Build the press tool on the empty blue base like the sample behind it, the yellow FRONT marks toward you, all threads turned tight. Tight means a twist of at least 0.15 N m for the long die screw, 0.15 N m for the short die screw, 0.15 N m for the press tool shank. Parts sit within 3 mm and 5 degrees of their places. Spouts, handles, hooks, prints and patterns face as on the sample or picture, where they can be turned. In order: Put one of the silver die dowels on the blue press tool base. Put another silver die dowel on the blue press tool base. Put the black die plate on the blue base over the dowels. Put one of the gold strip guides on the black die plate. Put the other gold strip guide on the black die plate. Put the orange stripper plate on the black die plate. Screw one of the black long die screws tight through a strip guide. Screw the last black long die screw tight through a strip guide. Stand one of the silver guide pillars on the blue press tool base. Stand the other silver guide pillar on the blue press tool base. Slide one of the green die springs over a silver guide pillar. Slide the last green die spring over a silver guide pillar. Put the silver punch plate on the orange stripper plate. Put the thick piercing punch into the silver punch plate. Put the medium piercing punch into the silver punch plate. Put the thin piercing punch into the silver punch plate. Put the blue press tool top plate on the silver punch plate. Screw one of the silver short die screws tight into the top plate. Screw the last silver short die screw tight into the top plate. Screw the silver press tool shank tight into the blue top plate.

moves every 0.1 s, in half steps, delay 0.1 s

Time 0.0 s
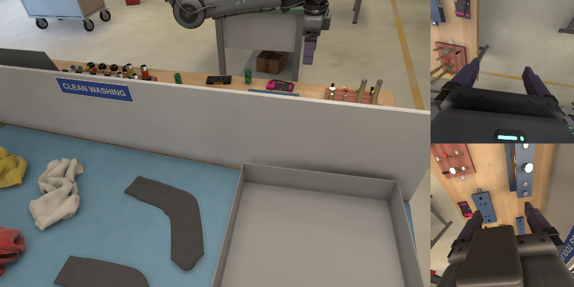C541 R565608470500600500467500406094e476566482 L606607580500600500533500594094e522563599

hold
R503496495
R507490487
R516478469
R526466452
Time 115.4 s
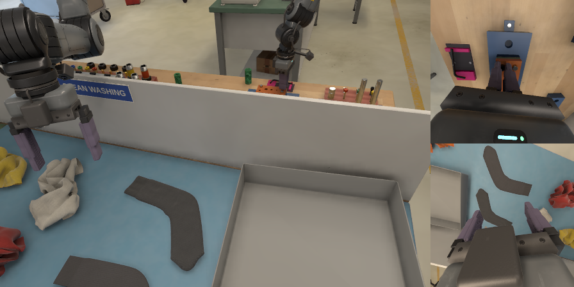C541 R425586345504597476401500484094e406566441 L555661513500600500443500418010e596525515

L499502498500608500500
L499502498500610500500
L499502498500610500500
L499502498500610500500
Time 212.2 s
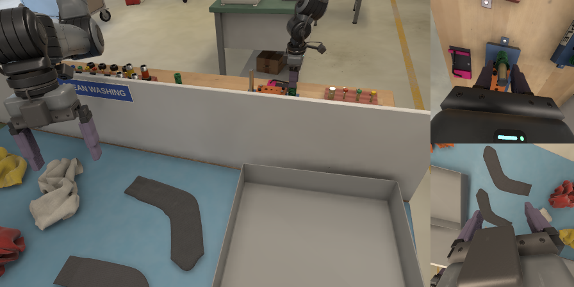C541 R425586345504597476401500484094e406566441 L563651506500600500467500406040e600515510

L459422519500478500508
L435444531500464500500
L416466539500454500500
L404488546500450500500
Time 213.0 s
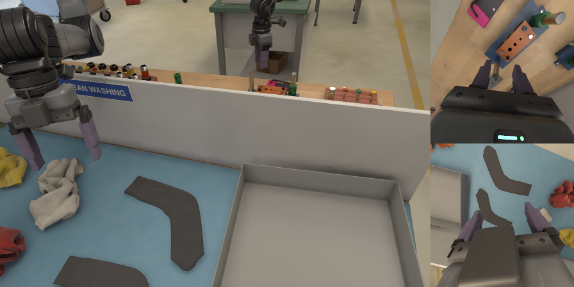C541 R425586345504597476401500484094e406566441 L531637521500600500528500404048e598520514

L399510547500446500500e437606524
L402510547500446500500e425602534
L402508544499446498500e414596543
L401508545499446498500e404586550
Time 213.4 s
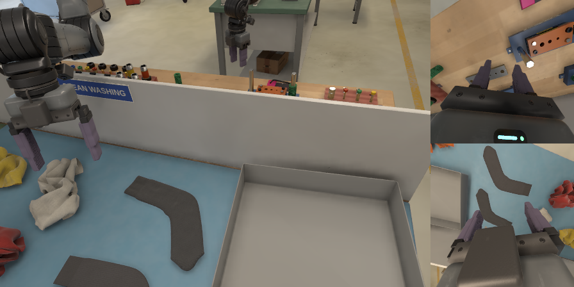C541 R425586345504597476401500484094e406566441 L509639532500600500565501424048e585543519

L401510545500446500500e400572554
L402510544500446500500e400552567
L401508543500446500500e398526591
L401508545500446500500e395500606
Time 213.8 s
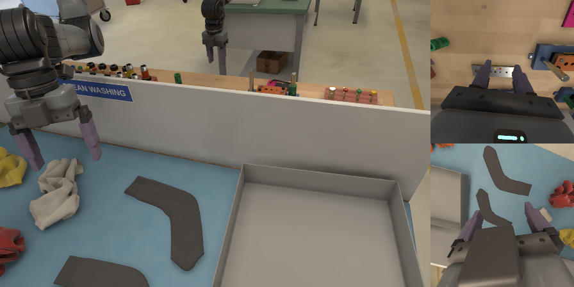C541 R425586345504597476401500484094e406566440 L487641541499600500590501457048e563559531

L401510545499446498500e392486606
L401508545499446498500e391474597
L402508547500446500500e391470578
L404512546500448500500
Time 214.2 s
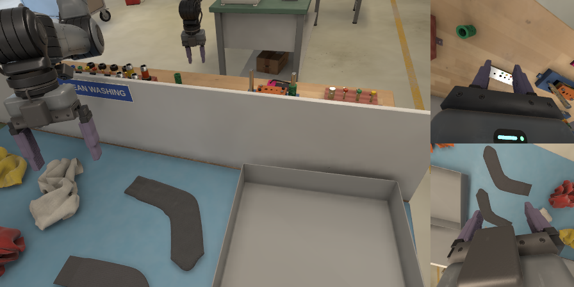C541 R425586345504597476401500484094e406566440 L464643552500600500600500497048e539557554

L405518542500448500500
L415532537498454501500
L431546532500462503500e422504495
L455550520501474502500e448510485
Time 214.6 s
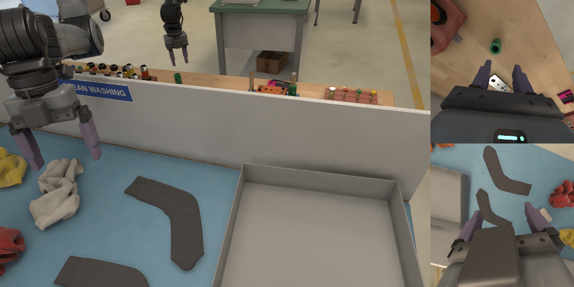C541 R425586345504597476401500484094e406566441 L445649561500600500594500534048e516553562

L476546509500486500500e466510486
L491536505e480506491
L498524501e492504493
L500514500
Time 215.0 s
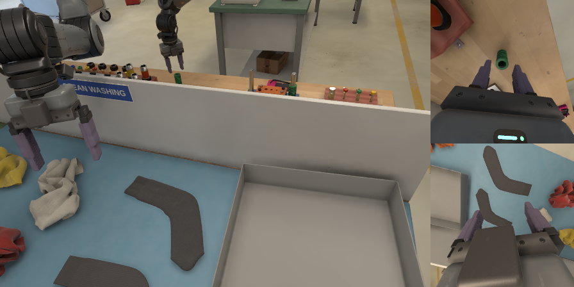C541 R425586345504597476401500484094e406566440 L440658563500600500590500543048e507554559

L500508500
hold
hold
hold
hold
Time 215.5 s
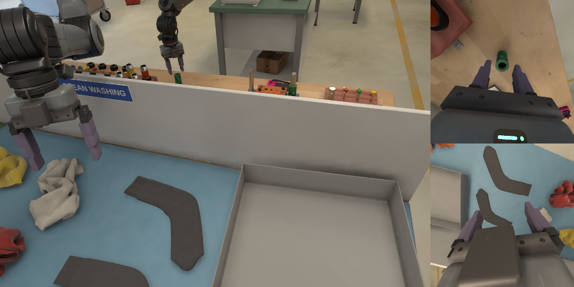C541 R425586345504597476401500484094e406566441 L440659563500600500590500543048e506555559

L502504499
L502510499
L502512499
L500510500
L502510499
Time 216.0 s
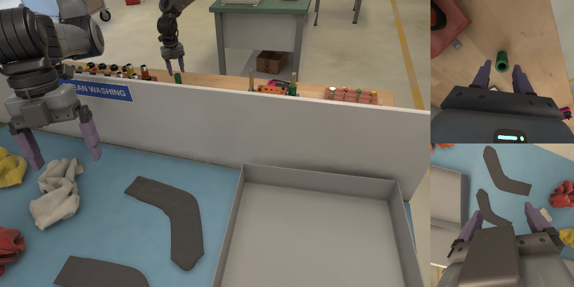C541 R425586345504597476401500484094e406566440 L440661563500600500590500543048e506555558

L500512500
L500512500
L500510500
L499510498
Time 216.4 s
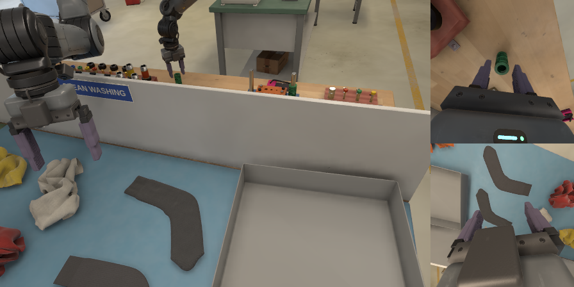C541 R425586345504597476401500484094e406566440 L440664563500600500590500543048e505556557

L497510500
L498512501
L501512502
L502510499
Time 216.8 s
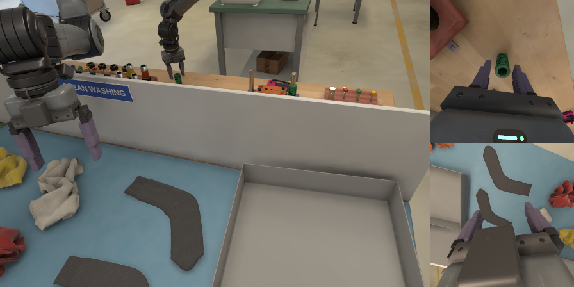C541 R425586345504597476401500484094e406566441 L440666563500600500590500543048e503556556

L502506499
L500504500
hold
hold
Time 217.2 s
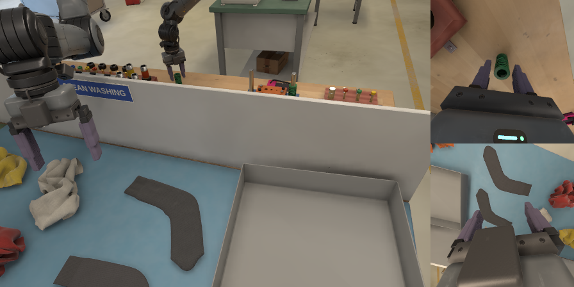C541 R425586345504597476401500484094e406566441 L440668563500600500590500543048e503556556

L499500498500498500460
L500500500500498500460
L500498500500500500460
L500498500500500500460
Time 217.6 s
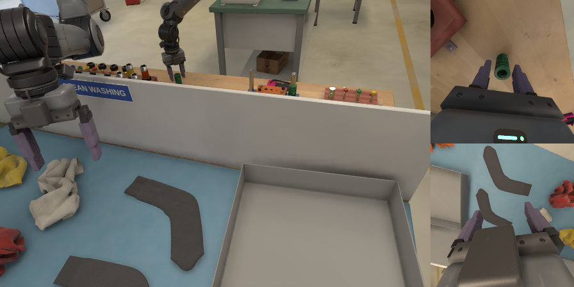C541 R425586345504597476401500484094e406566440 L440668563500600500590500543043e502556556

L500500500500500500469
hold
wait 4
L506490498
L515478493500502500500
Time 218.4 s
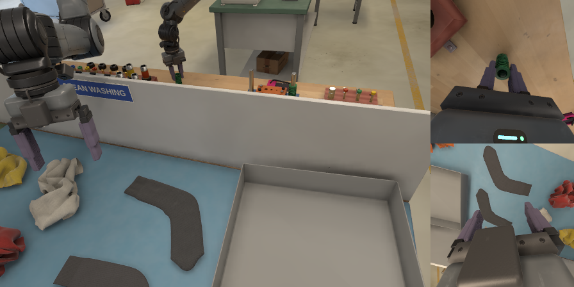C541 R425586345504597476401500484094e406566440 L440668563500600500590500543030e503556556

L538466483500504500500
L560458470500506500500e586502509
L577456462500506500500
L583456457500508500500
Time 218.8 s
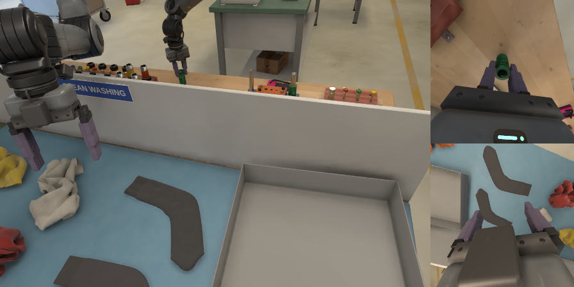C541 R425586345504597476401500484094e406566441 L448661559500600500591500541030e515556558

L586456455499508498500
L589456455497508500500
L589454455497508500500e594484484
L589454455499508498500
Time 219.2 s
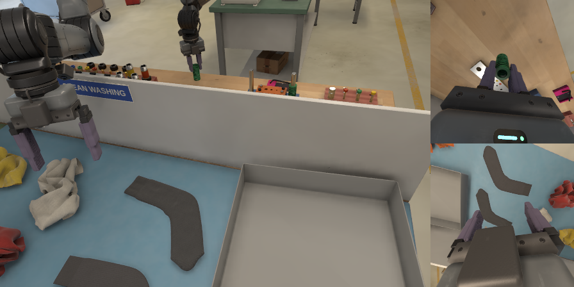C541 R425586345504597476401500484094e406566441 L467651549500600500594500535030e537554558

L586456455500508500500
L588456456500508500500
L589456455500508500500
L588456453499508498500
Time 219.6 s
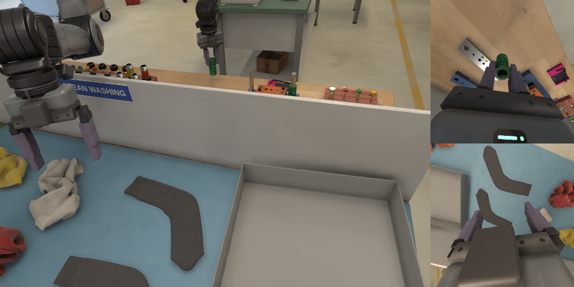C541 R425586345504597476401500484094e406566441 L487640539500600500596500529030e557548553

L588454453499508498500
L588456456500508500500
L588460456500508500500e593434437
L582466458500508500500
